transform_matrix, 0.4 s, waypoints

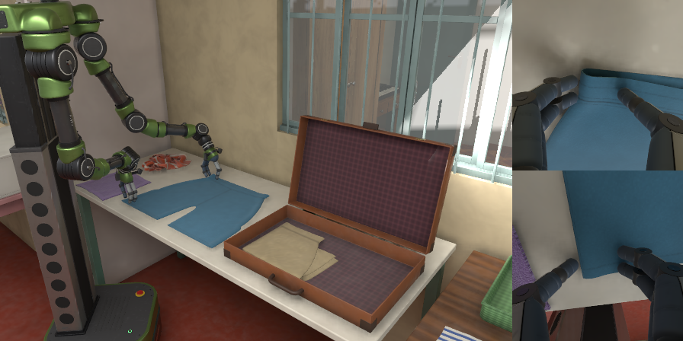R 161 160 800, 0 0 -100, 63 -78 0, 47, tips 0 -33 145, 12 32 146, -12 32 146. L 552 373 801, 0 0 -100, 71 -71 0, 48, tips 0 33 145, 12 -32 146, -12 -32 146. Base. Camera 649 -1702 1699, 6 92 -39, 100 -7 -2
right matrix: 0.777 0.630 0.002 0.161 0.630 -0.777 0.000 0.160 0.001 0.001 -1.000 0.800; gripper: 0.047; thumb: 0.000 -0.033 0.145; index: 0.012 0.032 0.146; middle: -0.012 0.032 0.146
left matrix: 0.705 0.709 0.001 0.552 0.709 -0.705 0.000 0.373 0.001 0.001 -1.000 0.801; gripper: 0.048; thumb: 0.000 0.033 0.145; index: 0.012 -0.032 0.146; middle: -0.012 -0.032 0.146
base: 0.000 0.000 0.000

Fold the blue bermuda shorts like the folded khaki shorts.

right matrix: 0.776 0.630 0.002 0.160 0.630 -0.776 0.001 0.160 0.002 0.001 -1.000 0.795; gripper: 0.048
left matrix: 0.706 0.709 0.001 0.551 0.709 -0.706 -0.001 0.373 0.000 0.001 -1.000 0.795; thumb: 0.000 0.034 0.145
